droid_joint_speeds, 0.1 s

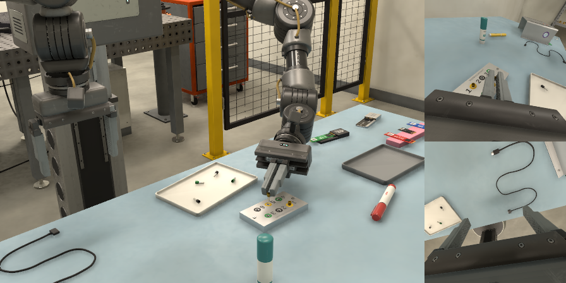R joints 103 30 -110 95 -75 10 155, 552 -243 173, 0 0 -100, 0 -100 0, 110. L joints 68 28 -121 69 26 13 -99, 665 90 46, 48 -82 -30, -86 -50 0, 6. Torso joints 810. Camera 1305 -489 523, -75 52 -40, 58 81 -3

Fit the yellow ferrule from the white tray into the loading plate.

[0.00, 0.00, 0.00, 0.00, 0.00, 0.00, 0.00, 0.00, -0.03, -0.02, 0.01, -0.05, 0.01, 0.03, 0.00, 0.94, 0.000]
